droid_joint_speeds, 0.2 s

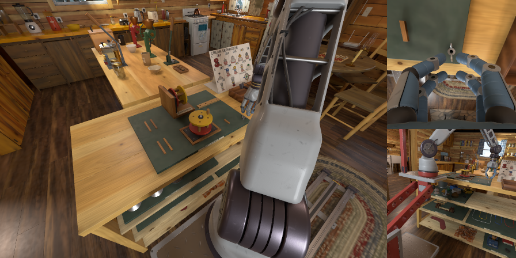R joints 53 38 98 0 43 30, 633 -468 903, 1 -1 -100, 12 -99 1, 16, tips 18 -16 147, 18 16 147, -18 16 147, -18 -16 147. Torso joints 410. Base. Head -34 44. Camera 279 144 1385, 59 -40 -70, -56 -83 0

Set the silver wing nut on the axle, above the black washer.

[-0.06, 0.18, -0.04, 0.00, -0.14, 0.04, 0.88, 0.000, 0.007, 0.002, 0.000, -0.006, -0.001, 0.000, -0.005, 0.001, 0.000, 0.007, 0.001, 0.000, 0.000, 0.000, 0.00, 0.00, 0.00]
